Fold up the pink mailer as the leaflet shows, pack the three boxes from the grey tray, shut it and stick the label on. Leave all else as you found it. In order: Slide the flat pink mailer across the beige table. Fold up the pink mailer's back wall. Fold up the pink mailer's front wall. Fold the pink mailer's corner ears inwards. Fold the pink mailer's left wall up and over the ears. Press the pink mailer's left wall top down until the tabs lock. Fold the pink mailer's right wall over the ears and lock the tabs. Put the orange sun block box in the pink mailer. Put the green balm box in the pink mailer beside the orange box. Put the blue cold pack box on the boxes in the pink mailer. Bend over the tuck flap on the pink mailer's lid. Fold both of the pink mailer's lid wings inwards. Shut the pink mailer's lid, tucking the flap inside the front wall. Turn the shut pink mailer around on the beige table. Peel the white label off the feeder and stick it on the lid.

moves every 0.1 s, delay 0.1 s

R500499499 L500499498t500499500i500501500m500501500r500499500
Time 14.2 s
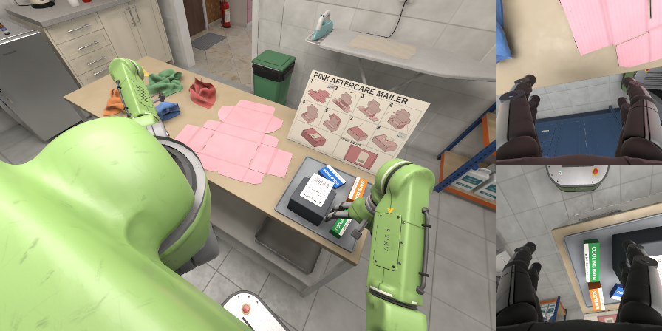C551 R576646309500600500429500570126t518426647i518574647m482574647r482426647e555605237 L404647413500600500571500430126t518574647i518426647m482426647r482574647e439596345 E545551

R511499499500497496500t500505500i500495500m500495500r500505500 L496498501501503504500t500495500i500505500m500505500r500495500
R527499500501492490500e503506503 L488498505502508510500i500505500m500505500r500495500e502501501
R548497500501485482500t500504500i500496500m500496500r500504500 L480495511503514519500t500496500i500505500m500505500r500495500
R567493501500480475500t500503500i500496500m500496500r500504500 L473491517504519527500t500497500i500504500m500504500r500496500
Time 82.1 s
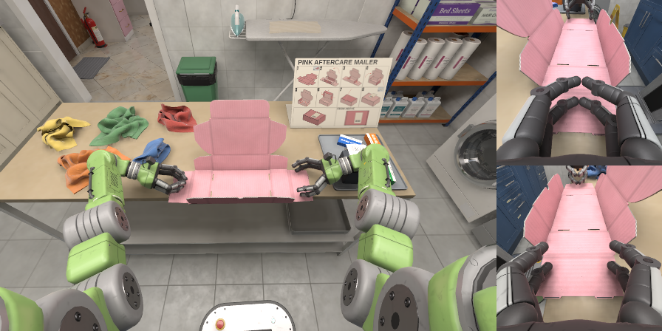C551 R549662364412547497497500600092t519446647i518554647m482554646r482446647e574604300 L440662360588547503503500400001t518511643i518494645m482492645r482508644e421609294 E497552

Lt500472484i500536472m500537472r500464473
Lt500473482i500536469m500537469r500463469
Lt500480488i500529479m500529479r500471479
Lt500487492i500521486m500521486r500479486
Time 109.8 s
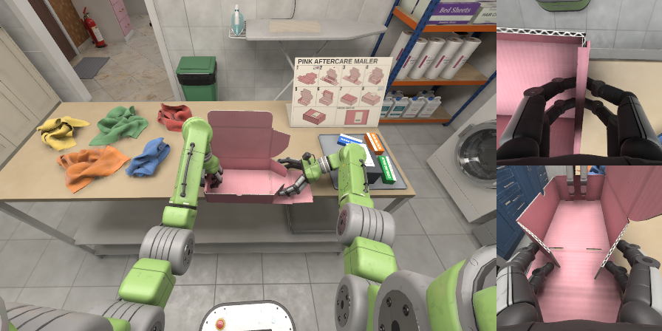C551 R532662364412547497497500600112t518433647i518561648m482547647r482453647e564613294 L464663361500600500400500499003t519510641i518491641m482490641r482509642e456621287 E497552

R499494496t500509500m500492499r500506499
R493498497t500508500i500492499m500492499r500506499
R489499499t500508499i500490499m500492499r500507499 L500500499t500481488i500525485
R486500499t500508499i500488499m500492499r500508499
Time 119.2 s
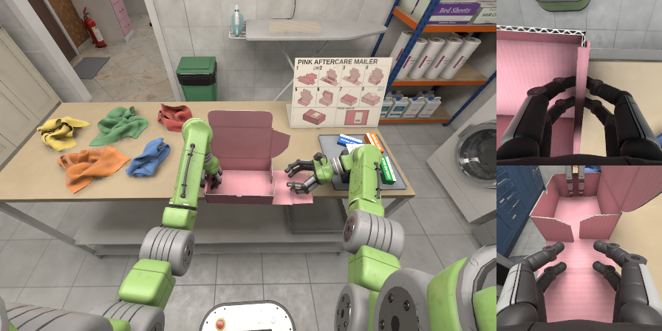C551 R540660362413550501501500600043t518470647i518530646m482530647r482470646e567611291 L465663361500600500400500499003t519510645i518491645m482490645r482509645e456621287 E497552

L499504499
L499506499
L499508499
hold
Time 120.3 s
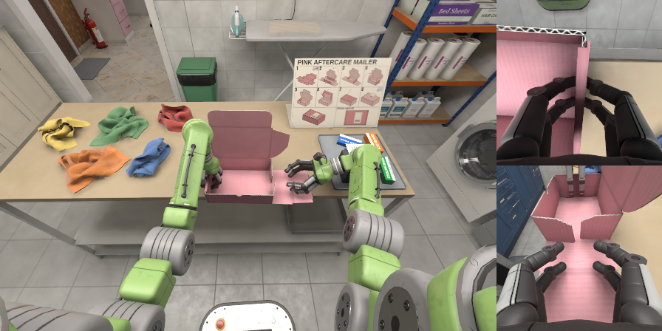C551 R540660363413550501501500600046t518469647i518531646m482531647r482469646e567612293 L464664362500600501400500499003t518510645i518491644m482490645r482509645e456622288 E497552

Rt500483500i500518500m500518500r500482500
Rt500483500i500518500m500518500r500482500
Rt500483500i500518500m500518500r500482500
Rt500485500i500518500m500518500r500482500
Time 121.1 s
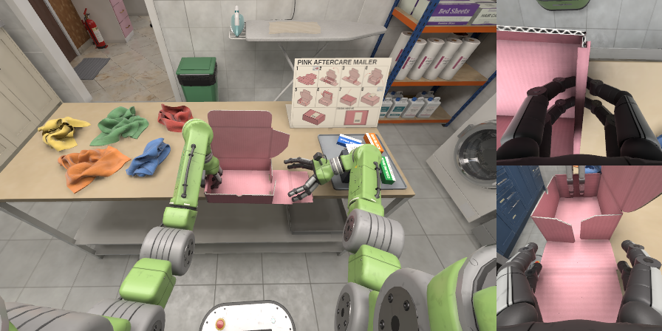C551 R540660363413550501501500600126t518423645i518577645m482577645r482423645e567612293 L464664362500600501400500499003t518510645i518491644m482490645r482509645e456622288 E497552

Rt500483487i500518488m500519488r500481488
R493500500500500501500t500483487i500518489m500518489r500482489 L499507498t500485492i500522488m500524488r500477488
R483500500500500503500t500489491i500512492m500512492 L499505498t500489495i500517492m500518492r500483492
R475500500500500504500 L499503499t500492497i500512495m500513495r500487495
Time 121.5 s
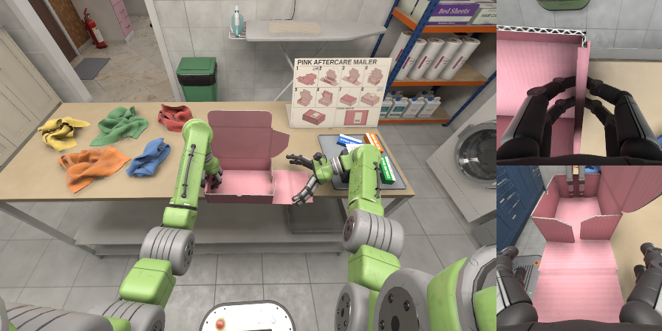C551 R539660363413550501501500600126t518404631i518597632m482597633r482403632e566612293 L464664362500600501400500499003t519510645i518491644m482490645r482509645e456622288 E497552

R472500500500500505500r500499499 L499502499t500494498i500509497m500510496r500490496
R472499499500500505500 L499500498t500495498i500507497m500508497r500492497
R472500498500500505500 L499498498t500496499i500505498m500506498r500493498
R478500499 L499498498t500497499i500505498m500506498r500494498
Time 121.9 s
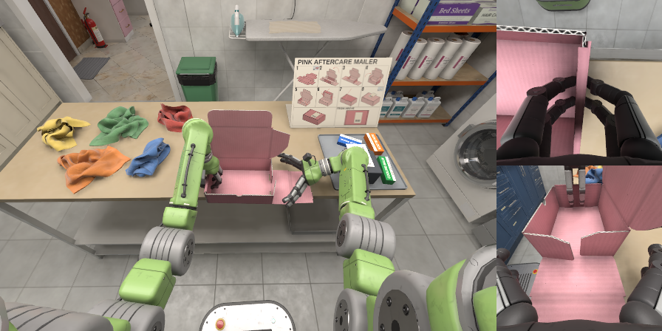C551 R528660363410544500501500600126t518399627i518601630m482601629r482398629e563614291 L465663361500600500400500499005t519511645i518490645m482489645r482510645e456621287 E497552

R489500499501500502500 Li500504499m500505498r500495498
Lt500497499i500503499m500504498r500496498
R500499498 L500498499t500498499
Lm500504499
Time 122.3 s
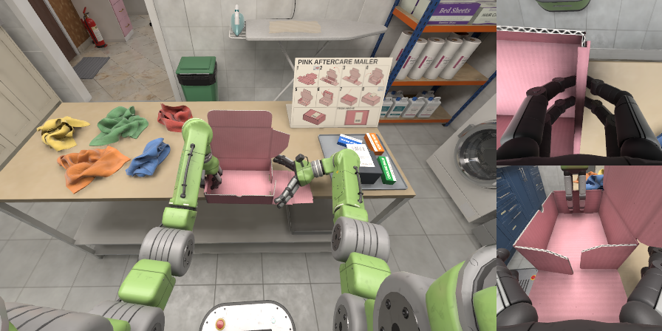C551 R523660362409541501500500600126t518399627i518601630m482601629r482398629e561615289 L465663361500600500400500499006t519511646i518489646m482488646r482510646e456621287 E497552

Li500503499r500496499
Rt500506505i500493504m500493504r500506504 Lm500503499r500497499
Rt500512510i500488508m500487508r500512508
Rt500512510i500487508m500487508r500513508 Li500502499
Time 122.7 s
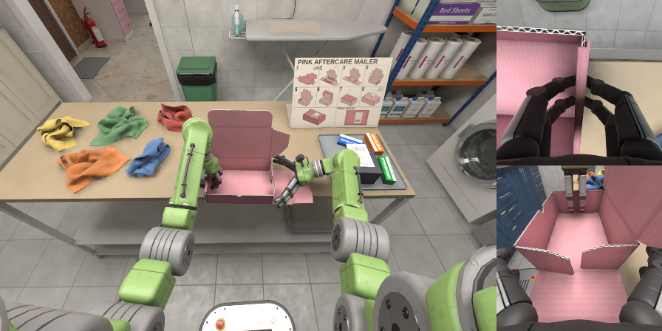C551 R523660362409541501501500600126t518405632i518594634m482595633r482403633e561615289 L465663361500600500400500499007t519512646i518489646m482488646r482511646e456621287 E497552

R500499499t500512509i500489508m500488508r500511507
Rt500499499i500493505m500489508r500509506
Ri500499500m500496503 Li500503499
Ri500500499m500495504r500506504
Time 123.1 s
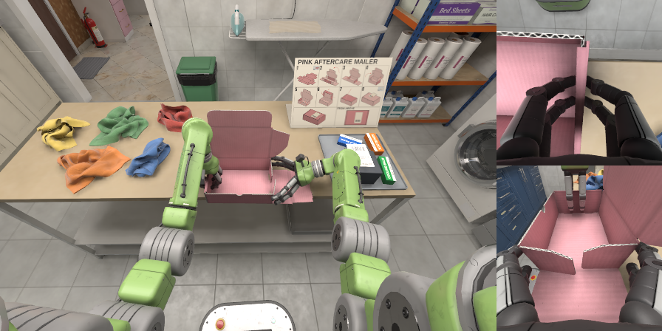C551 R523659362409541501501500600126t518410636i518587639m482582642r482416641e561615289 L464663361500600500400500499007t519512646i518489646m482488646r482511646e456621287 E497552

Rt501500500i500498501m500498501r500503502
Rt500506504i500488506m500489504r500509504
Rt500513507i500478510m500480507r500518506
Rt500516508i500472510m500474507r500524507
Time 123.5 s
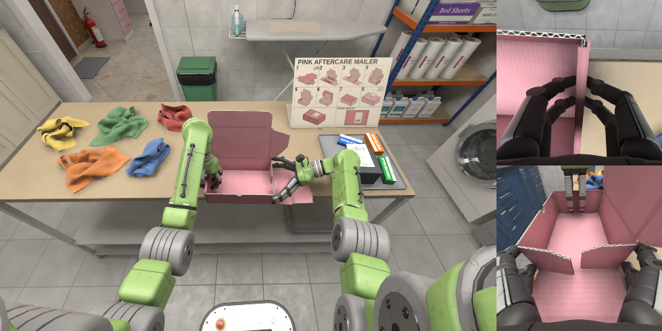C551 R523659362409541501501500600126t519411637i518583641m482576645r482422644e561615289 L464663361500600500400500499007t519512646i518489646m482488646r482511646e456621287 E497552

Ri500480506
Rt500518508i500479507m500479505r500516505
R497500499499500500500t500517508i500484506m500487503r500507503 Li500501500m500501500
Rt500511506i500492504m500495501r500499501
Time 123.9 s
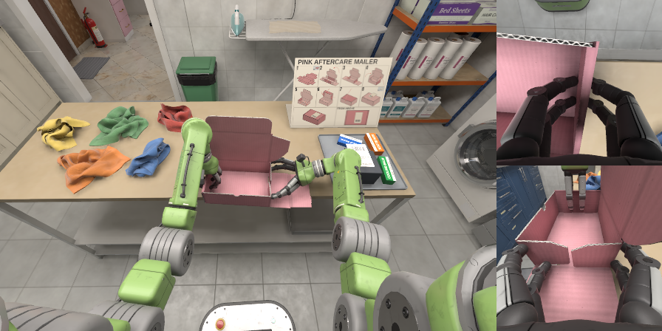C551 R524659363409541501501499600126t518418641i518567648m482561650r482443650e561615289 L464663361499600500400499499008t519515647i518491645m482489646r482512646e456621287 E497552

Rt500509505i500496502m500499500r500494499
R497501498t500507503i500499501m500501499r500491498
Rt501506502i500500501m500503499r500491498
Rt501505502i500501500m500503499r500493498
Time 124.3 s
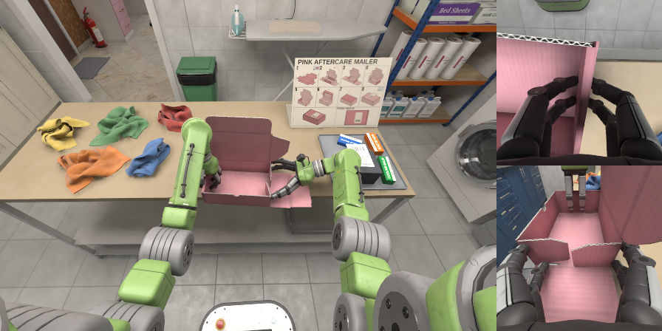C551 R524659362409541500500500600126t518419643i518569648m482563649r482437650e561615290 L464663361499600500400499499008t519515647i518491645m482489646r482512646e456621287 E497552

Rt501504501m500503499r500495498
R497500499i500501499m500503499r500496498
Rt500503502m500503499r500497499
Ri500502499r500497499
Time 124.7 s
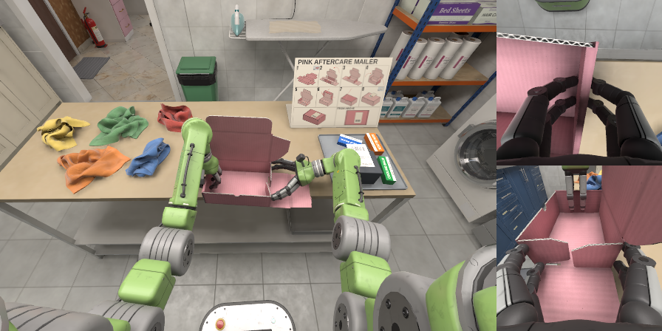C551 R523659362409541500500500600126t518418642i518570648m482566648r482431648e561615290 L464663361499600500400499499008t519515647i518491645m482489646r482512646e456621287 E497552

Rm500502500
hold
hold
L501500499500501499500t500492497i500503498m500504498r500492497
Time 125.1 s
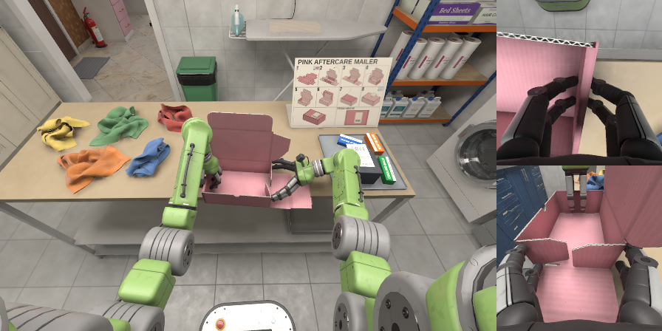C551 R523659362409541499500500600126t518417642i518572647m482569647r482429647e561615290 L464663361499600500400499499008t519515647i518491645m482488646r482512646e456621287 E497552

Rr500499500 L500500499500503499500t500485493i500514493m500515493r500482491
L499500499500503500500t500477488i500524486m500525486r500471483
L499499499500503500500t500475486i500528483m500529483r500468480
L500499498500503500500i500529482m500530482r500468479
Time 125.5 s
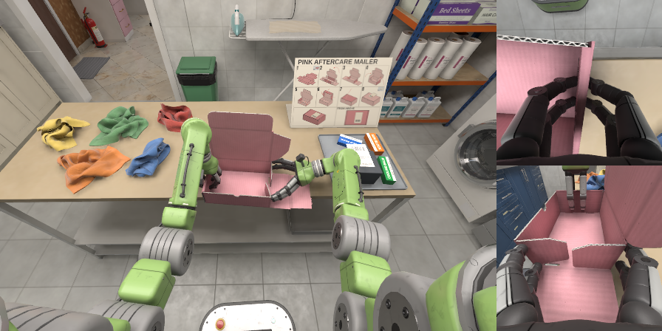C551 R523659362409541499500500600126t518416642i518572647m482569647r482428647e561615290 L464663361500600500400500503003t519511645i518492644m482490645r482510645e456621287 E497552

Rt500504502 L499500498500503500500r500467479
L499502498
L500503499
L500504499
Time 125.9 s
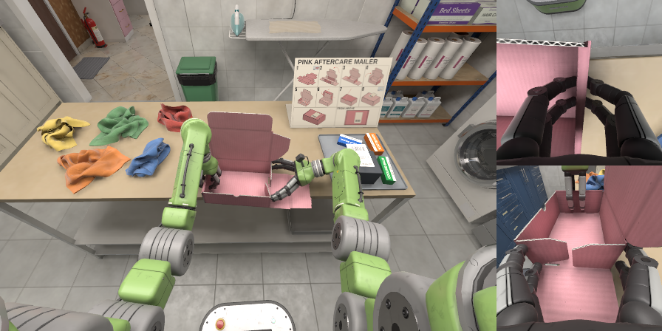C551 R523659362409541500500500600126t518416642i518572647m482569647r482428647e561615290 L463663361500600500400500506003t519511645i518492644m482491645r482510645e456621287 E497552

L500505498
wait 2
L500504498t500488494i500516492m500516492r500482491
L500503498t500501500i500501500m500501500r500499500
L500502498i500499500m500499500r500501500
L500501498t500501500i500499500m500499500r500501500
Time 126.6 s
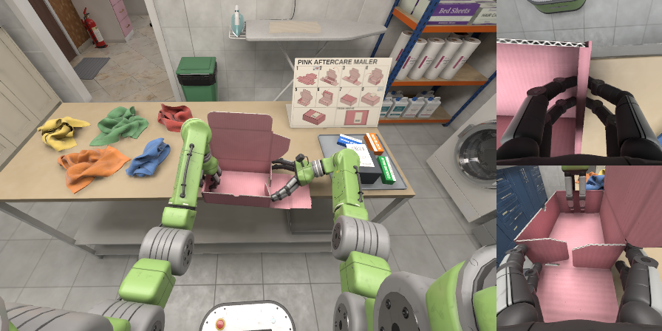C551 R523660363409541500500500600126t518416642i518572647m482569647r482428647e561615290 L464663361500600500400500506006t519513645i518491645m482490645r482511646e456622287 E497552

L499500498t500501500i500498500m500498500r500501500
L499499498t500502500i500498500m500497500r500501500
Lt500509500i500489501m500489501r500510500
L500499499t500511500i500488501m500489501r500512500
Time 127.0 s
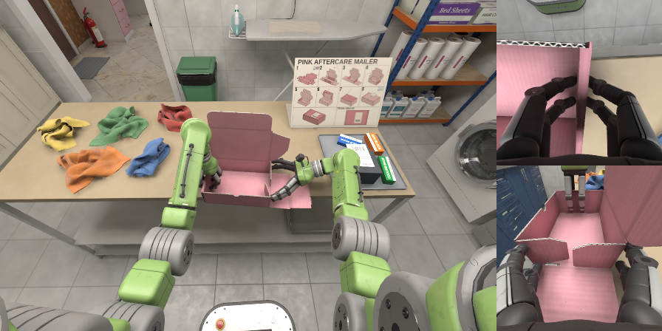C551 R523659362409541500500500600126t518417642i518572647m482569647r482428647e561615290 L464663361500600500400500506011t519515646i518488645m482487645r482514646e456621287 E497552

Rt500504502i500504498m500502499r500495498 Lt500507501
Ri500505497m500509497 Li500495501r500504501
Rr500495498
Ri500503499
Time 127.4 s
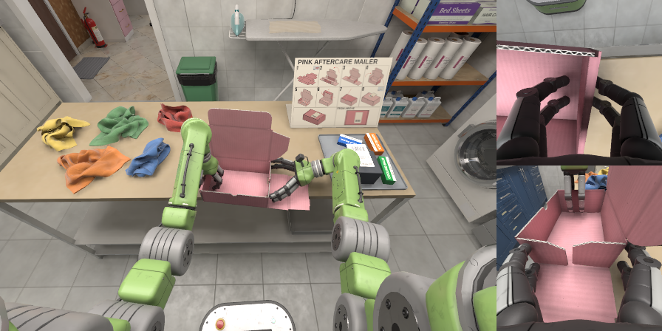C551 R523660362409541500500500600126t518421644i518576645m482574646r482424646e561615290 L464663361500600500400500506031t519524647i518477646m482477646r482525646e456621287 E497552

Rt501500499i500503499m500503498r500498498 Lm500499500
Rt501500500m500502499r500498499
hold
hold
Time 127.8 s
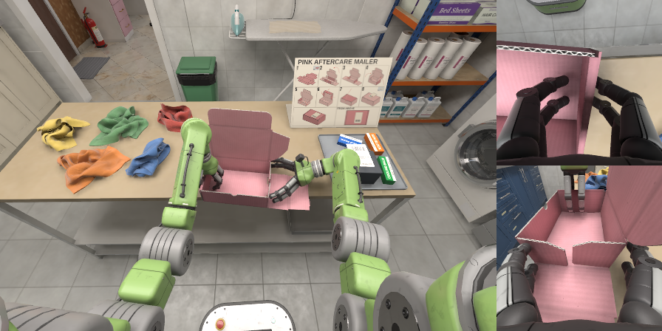C551 R523660362409541500500500600126t519421644i518579644m482579644r482421644e561615290 L464663361500600500400500506031t519524647i518476646m482476646r482524647e456621287 E497552

hold
Rt500495497i500505497m500505497r500495497
Rt500489492i500511492m500511492r500489492
hold
Ri500507495
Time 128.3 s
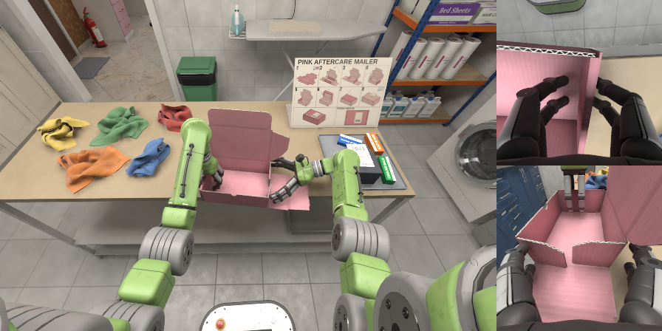C551 R523660362409541500501500600126t519413639i518586639m482586639r482414640e561615289 L464663361500600500400500506031t519524647i518476646m482476646r482524647e456621287 E497552

hold
hold
hold
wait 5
R507499496500501499500 L498489501500501500500
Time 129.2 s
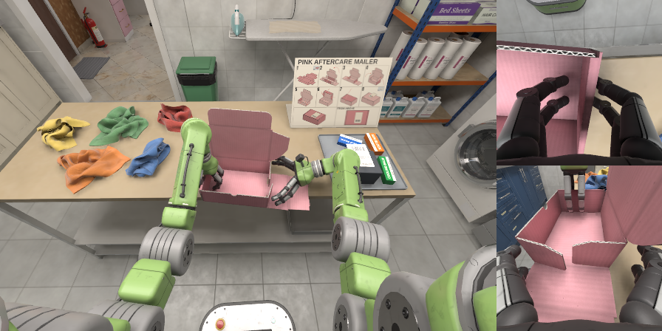C551 R523660362409541500501500600126t519410636i518590636m482590636r482410636e561615289 L464663361500600500400500506031t519524647i518476646m482476646r482524647e456621287 E497552

R518498493500503498500 L497474503500502500500
R524498490500504497500 L496465505501502500500
R525498489500504497500 L495465505500502500500
R525498490500504497500 L489473505500502500500
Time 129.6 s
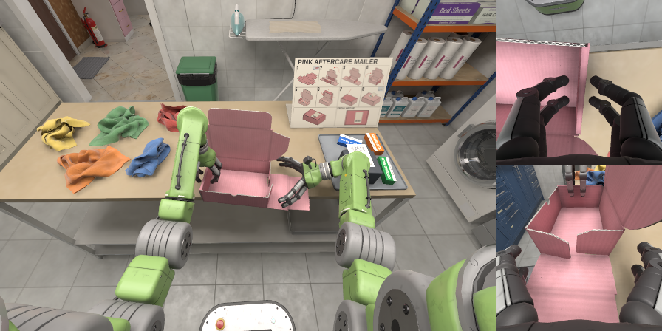C551 R531659360410544505505500600126t519410636i518590636m482590636r482410636e562615286 L462653363500600500400500508031t519524647i518476646m482476646r482524647e456616289 E497552

R525499490500504497500e505503490 L481483506
R517499493500503497500 L483492505
L491496502
R501499499
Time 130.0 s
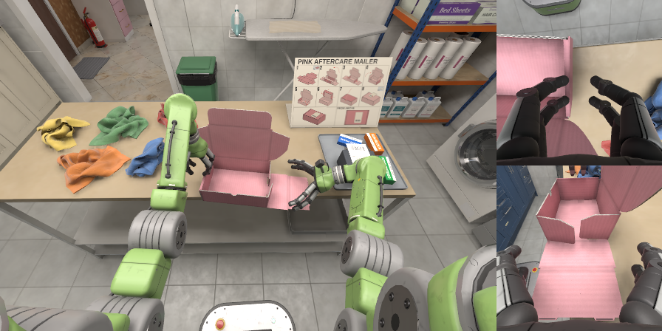C551 R539659357412547509510500599126t519410636i518590636m482590636r482410636e564615281 L457646365500600500400500510031t519524647i518476646m482476646r482524647e453610292 E497552

L500499498500500500500
hold
R499499499t500501501i500499501r500501501
Rt500507505i500493505m500495504r500507505 L499503499
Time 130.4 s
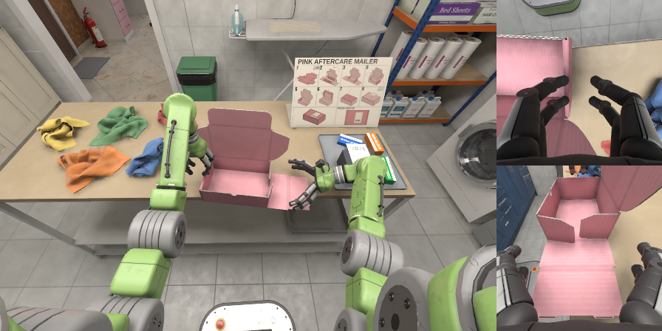C551 R539659357412547509510500599126t519410636i518590636m482590636r482410636e564615281 L457646365500600500400500510031t519524647i518476646m482476646r482524647e453610292 E497552

Rt500512508i500487508m500489507r500512508 L499508500
Rt500512508i500487508m500489508r500513508 L499510500500501500500
Rt500510506i500488506m500489507r500512506 L500508499
Rt500508503i500489504m500490505r500512504 L499510498i500498501m500499501
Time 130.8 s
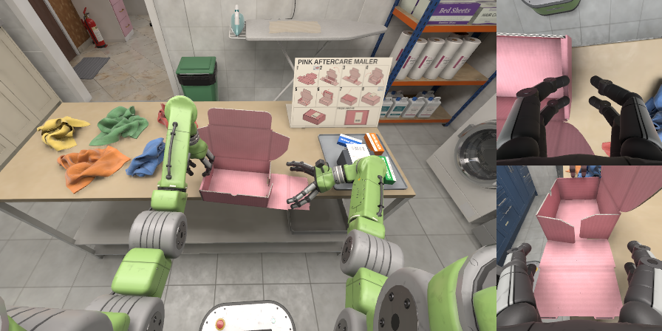C551 R539659357412547509510500599126t519423645i518576645m482579644r482423645e564615282 L457648366500600501401500511030t519524647i518478645m482478645r482524647e453611293 E497552

Rt500507501i500490502m500488503r500510502 L499512498
Rt500506500i500489500m500489501r500510500 L498513499i500496502m500497502
Rt500504500i500488500m500489500r500512500 Li500495503m500496503
Rt500505500i500489500m500488500r500512500 Li500494504m500495503
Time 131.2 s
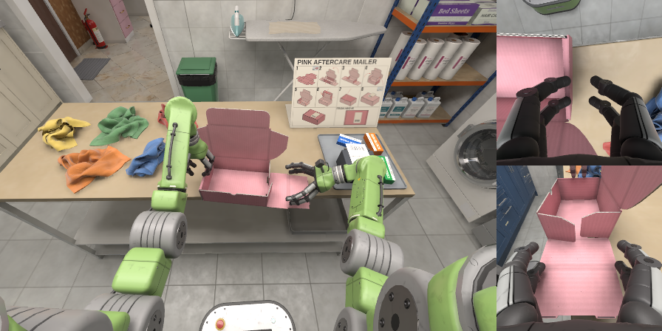C551 R539659358412547509510499599113t519432647i518562647m482564647r482438646e564615283 L456649367501600501401501511028t519524647i518479644m482479645r482524647e452612294 E497552

Rt500509500i500488500m500488500r500512500 Li500493504m500494504
Rt500510500i500488500m500488500r500512500 L499512498i500492504m500493504
Rt500509500i500488500m500488500r500512500 Li500492505m500493504
Rt500508500i500488500m500488500r500512500 Li500492504m500493504
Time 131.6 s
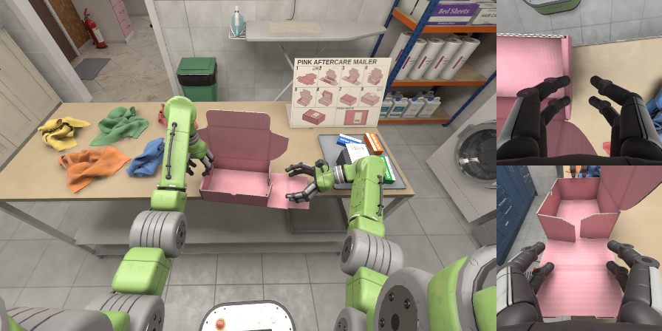C551 R539659358412547509510500599088t519443647i518547647m482549647r482453646e564615283 L456648367501600501401501511030t519524647i518478645m482478646r482524647e452612294 E497552

R499501503t500509500i500488500m500488500r500512500 Li500492504m500493503
Rt500509500i500488500m500488500r500512500 Li500491504
Rt500510500i500488500m500488500r500512500 Lm500492503
Rt500510500i500495500m500489500r500505500 Li500491504
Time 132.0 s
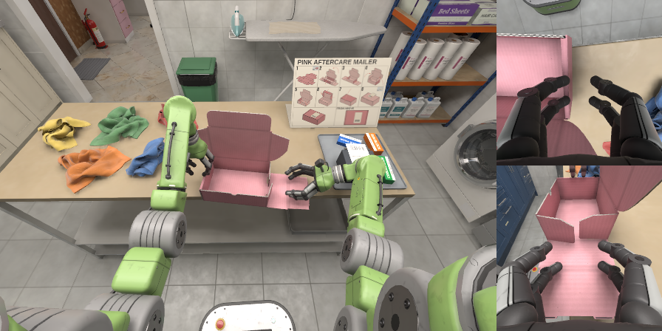C551 R539659358412547509510500599062t519455647i518533647m482535647r482467647e564615284 L456648367501600501401501511030t519524647i518478646m482477646r482524647e452612294 E497552

Rt500510500i500495500m500495500r500505500 Lm500492503
Rt500512500m500496500 Li500491504
Rt500502499i500496499m500496499r500504499 Li500491503
Rt500513497i500479494m500479494r500521494 Lm500492502
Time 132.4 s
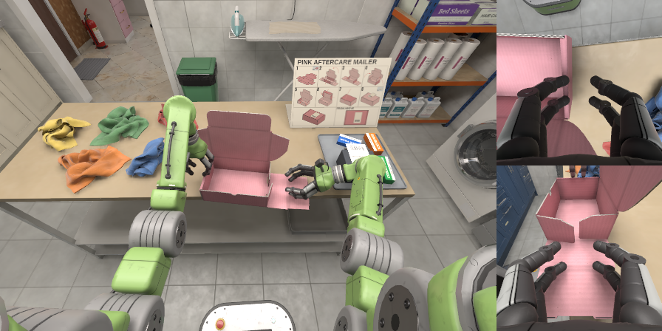C551 R539659358412547509510499599045t519467647i518528647m482528647r482472646e564615284 L456648367501600501401501511031t519524647i518477647m482477647r482524647e452611295 E497552

R500499500501499500500t500504500i500499500m500499500r500501500 L500512498t500503500i500487503m500489502r500502500
R504496498508497499500t500504501m500505502 L500502498t500504500i500485503m500487502r500504500
R509493494514495499500i500510503m500510503r500490503 L503491497m500487502
R512491491517494499500i500505501 L513484495i500487501m500489501
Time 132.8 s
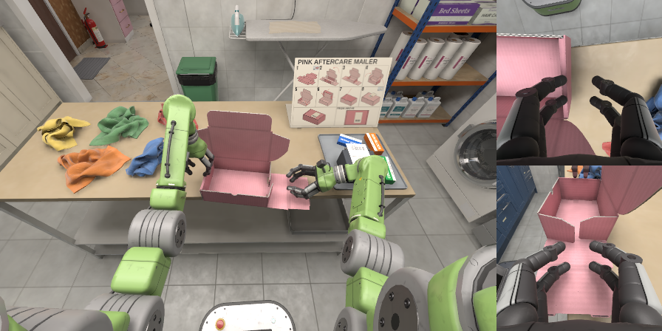C551 R541658357413547510507492599037t519472646i518525646m482525646r482475646e565615282 L456647366501600500401501511042t519527647i518469649m482469648r482527647e453610293 E497552

R513489490518493498500 L522480492501500500500i500499499m500502499
R512491489519493498500 L527487490500500494500i500507498m500507498
R512492489518493498500 L528496492499500489500i500509498m500508498
R511494491518493499500 L527500495498500487500
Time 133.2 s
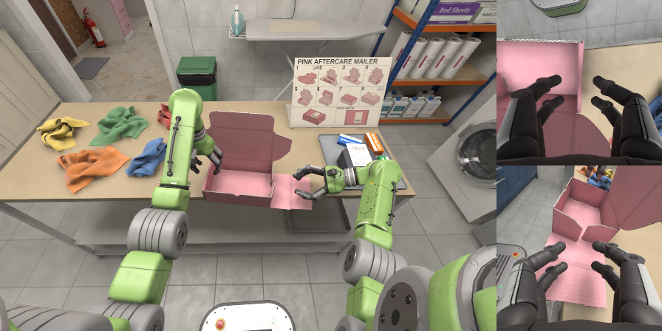C551 R546654353412546515497466594039t519472647i518528647m482528647r482472647e564616277 L466642363506600500401506511045t519528647i518467648m482469647r482528647e455606291 E497552

R511496491518493498500 L527502496498500486500i500504499
R511499490517493498500 L527504495498500486500
R512500489517493498500 L526508494499500488500
R511503487518493499500 L520518495499500492500
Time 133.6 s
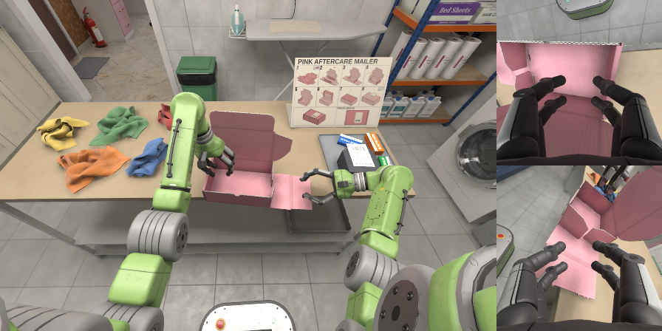C551 R551653349412544517487443581039t519472647i518528647m482528647r482472647e565618273 L478643361525597497404525510040t519528647i518472647m482472647r482528647e456606290 E497552

R511505486518493499500 L513528497500500495500
R511508486518494498500 L509533498
R511510486518494498500 L506534498
R510512486517493498500 L504529498
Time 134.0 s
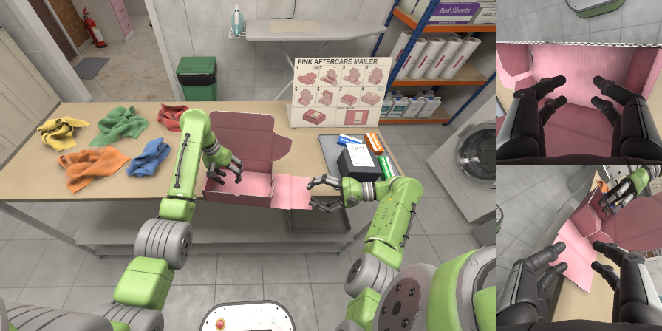C551 R556656344411541521479424561039t519472647i518528647m482528647r482472647e566620270 L485655360531595497405531510040t519528647i518472647m482472647r482528647e456613288 E497552

R510513486517493498500 L502523498
R511514485518493498500 L501518499
R511515485518493498500 L500513499
R511517485517493499500 L499508499
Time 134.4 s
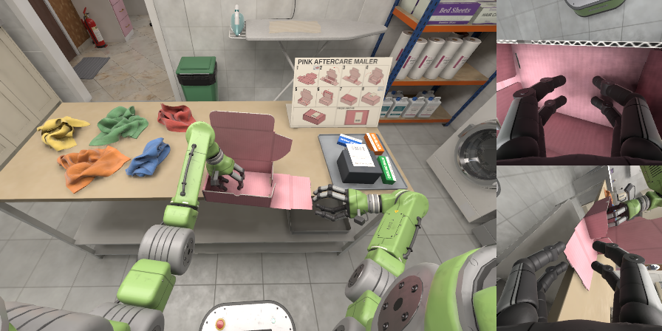C551 R562662338410537522471410533039t519472647i518528647m482528647r482472647e567624267 L485664361530595497405530510038t519526646i518472647m482472647r482527646e457619287 E497552

R510521487517494499500 Lt499503501
R510530491516495501500
R508538496513495502500 Lt499505502r500503501
R503541501508496504500 L501506498499500499500r500504501
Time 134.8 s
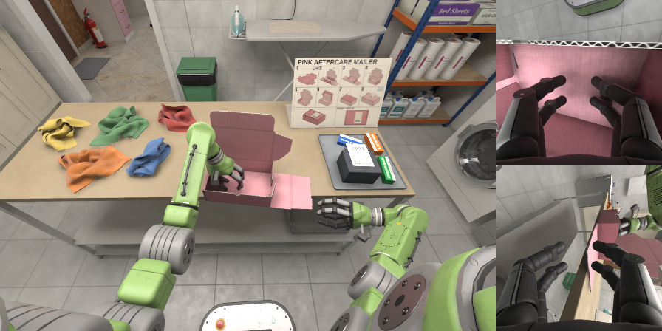C551 R566675334407530523471405509040t519472647i518528647m482528647r482472647e572629270 L485664361530595498405530510037t519525645i518472647m482472647r482526646e457619288 E497552

R496537505503499504500 Lt499506502
R482521505500500502500 Lt499507502r500504501
R470506504 Lr500505501
R465499502 Lt499507503
